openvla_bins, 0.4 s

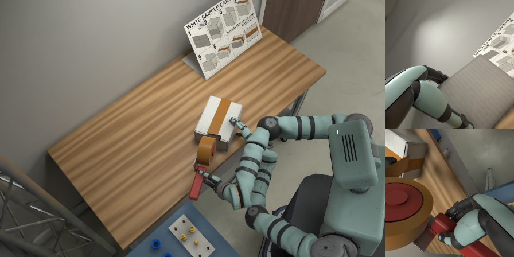R 34 167 1294, -78 -53 34, 9 44 89, 17, tips 9 24 104, 20 54 106, 4 53 106. L 190 -5 1552, -60 -33 73, 34 72 61, 78, tips 13 6 105, 18 -85 106, 4 -85 106. Base. Camera 1419, -4 -49 -87

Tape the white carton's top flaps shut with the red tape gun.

126 129 131 127 128 131 6 128 128 128 128 128 128 128 128 128 128 128 128 128 128 128 201 128 128 128 128 128 128 128 128 128 128 128 128
